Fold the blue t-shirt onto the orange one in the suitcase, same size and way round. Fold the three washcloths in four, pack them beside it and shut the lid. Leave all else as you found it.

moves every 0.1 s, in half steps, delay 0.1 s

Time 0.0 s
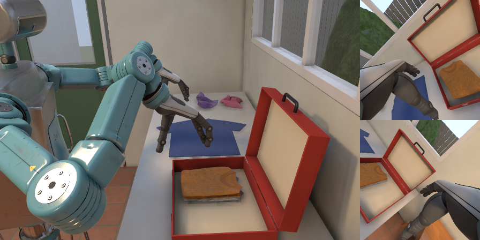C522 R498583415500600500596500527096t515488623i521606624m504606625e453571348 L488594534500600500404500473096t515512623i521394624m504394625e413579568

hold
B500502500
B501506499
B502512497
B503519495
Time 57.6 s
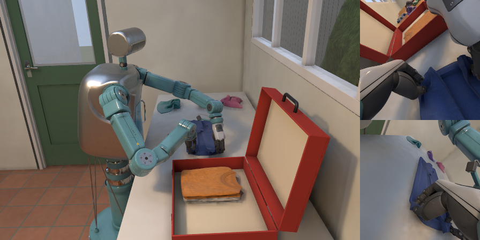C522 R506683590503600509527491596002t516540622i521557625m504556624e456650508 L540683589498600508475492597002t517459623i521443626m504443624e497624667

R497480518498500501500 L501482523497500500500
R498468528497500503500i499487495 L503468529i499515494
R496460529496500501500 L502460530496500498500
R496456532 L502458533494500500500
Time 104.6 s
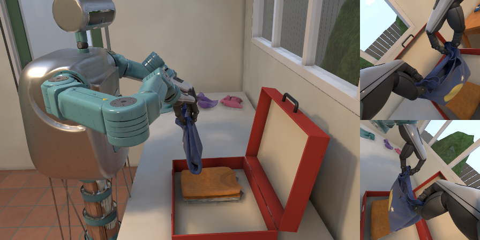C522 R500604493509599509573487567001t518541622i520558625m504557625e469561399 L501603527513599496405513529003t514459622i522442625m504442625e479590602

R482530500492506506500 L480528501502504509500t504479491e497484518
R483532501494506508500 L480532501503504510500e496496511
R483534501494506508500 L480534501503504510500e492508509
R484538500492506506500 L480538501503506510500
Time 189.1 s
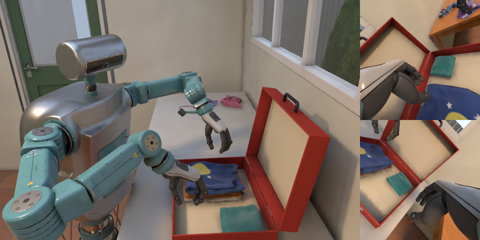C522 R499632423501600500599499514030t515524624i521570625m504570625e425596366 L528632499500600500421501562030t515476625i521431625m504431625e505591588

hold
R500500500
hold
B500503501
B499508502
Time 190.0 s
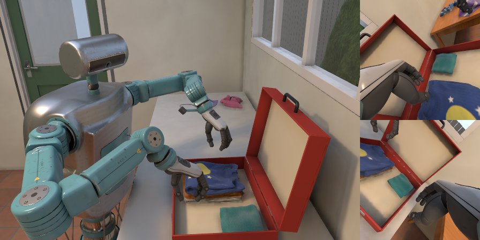C522 R501632429500600500599500514030t515524624i521570625m504570625e428595372 L529632505500600500421500561030t515476625i521431625m504431625e505591594

B495533508
B495538509
B494542510
B493547512
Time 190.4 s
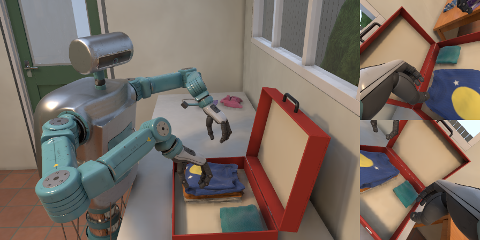C522 R505632446500600500599500517030t515524624i521570625m504570625e434595387 L532632523500600500420500559030t515476625i521431625m504431625e506591611

B492551513
B492554513
B491557514
B490561515
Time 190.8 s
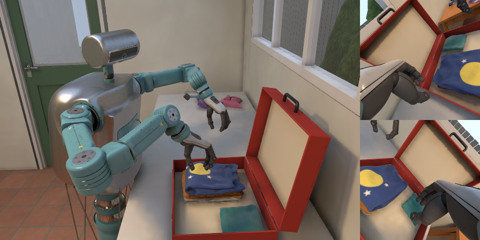C522 R511632472500600500598500521030t515524624i521570625m504570625e442595410 L534632550500600500417500556030t515476625i521431625m504431625e505591637

B490564516
B490566516
B490568516
B489569517
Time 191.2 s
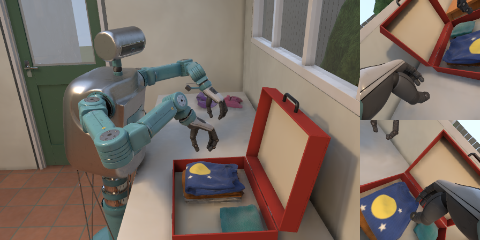C522 R517632510500600500597500526030t515524624i521570625m504570625e453595448 L537632589500600500414500552030t515476625i521431625m504431625e502591678

B489570518
B489572518
B489573517
B489572517
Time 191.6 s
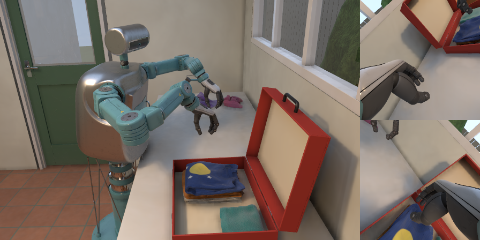C522 R521632542500600500595500530030t515524624i521570625m504570625e459595474 L537632622500600500412500548030t515476625i521431625m504431625e499591706

B489572518
B488572518
B489571517
B489569517
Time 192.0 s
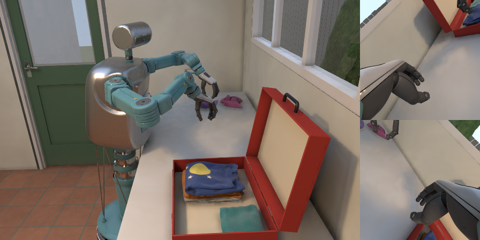C522 R524632586500600500593500536030t515524624i521570625m504570625e466595518 L535632667500600500409500542030t515476625i521431625m504431625e491591752

B490567517
B490565516
B490562515
L500500500 B491559514
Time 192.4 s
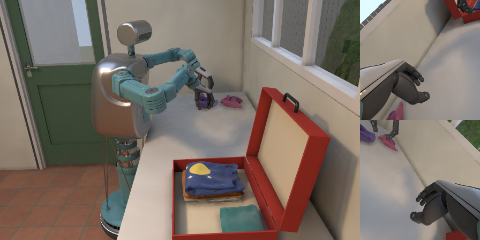C522 R524632617500600500592500540030t515524624i521570625m504570625e470595543 L532632698500600500408500538030t515476625i521431625m504431625e485591777

B492556514
B492553513
B492549512
B493545511
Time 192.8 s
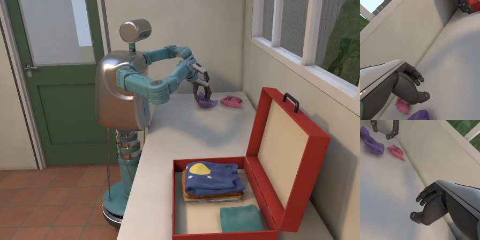C522 R524632647500600500590500544030t515524624i521570625m504570625e472595570 L527632729500600500406500534030t515476625i521431625m504431625e477591806

B494541510
B495537509
B495532508
B496526507
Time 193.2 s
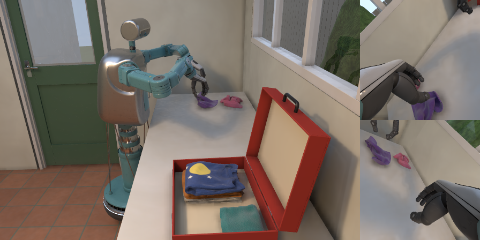C522 R522632670500600499588500547030t515524624i521570625m504570625e473595591 L523632751500600500405500531030t515476625i521431625m504431625e471591826

B497521505
B498516504
B499511503
B499506501
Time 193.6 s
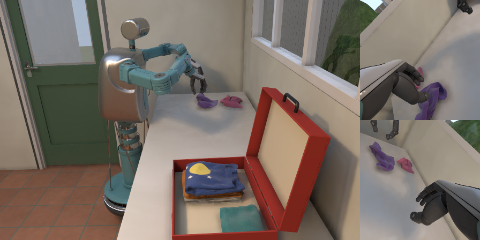C522 R521632682500600499587500549030t515524624i521570625m504570625e473595603 L520632764500600500404500529030t515476625i521431625m504431625e466591838

hold
hold
hold
hold
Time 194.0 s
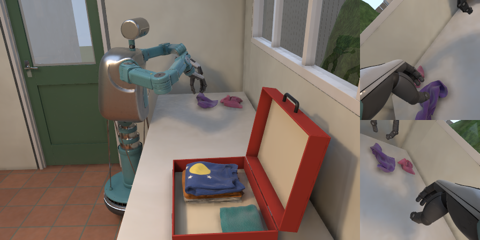C522 R520632683500600500587500549030t515524624i521570625m504570625e473595604 L520632764500600500404500529030t515476625i521431625m504431625e466591839

hold
hold
R500502518500496500500t500499500 L506502508t500501500i500499500m500499500
R500504537500490500500i500501500m500501500 L514504517500498500500t500502500i500498500m500498500
R500506550500488500500 L521506524500496500500
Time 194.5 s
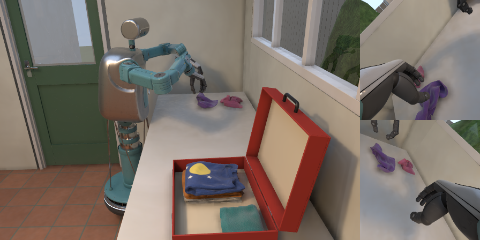C522 R520632685500600500586500550031t515524624i521570625m504570625e475596606 L521632765500600500404500529031t515476625i521430625m504430625e466591839

R500508552500486500500t500499500 L522508526500496500500
R500510555500484500500 L522508526500496500500m500499500
R500512558500484500500t500499500i500501500m501501500 L523508527500496500500t501501500i500499500m500499500
R499514564500484500500 L525510529500496500500
